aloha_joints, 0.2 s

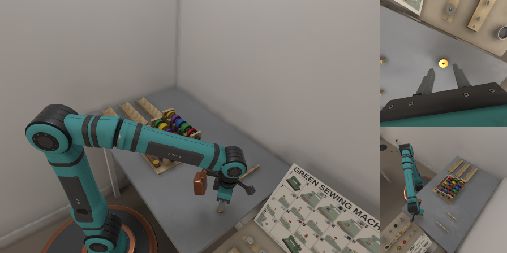R joints 16 -8 114 0 75 -164, 545 -134 58, 0 0 -100, -52 -85 0, 44. Camera 246 -585 811, 24 76 -61, 96 -26 6
[0.271, -0.144, 1.982, 0.002, 1.302, -2.863, 0.40]

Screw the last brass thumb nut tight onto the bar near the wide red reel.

[0.271, -0.143, 1.991, 0.000, 1.291, -2.859, 0.40]
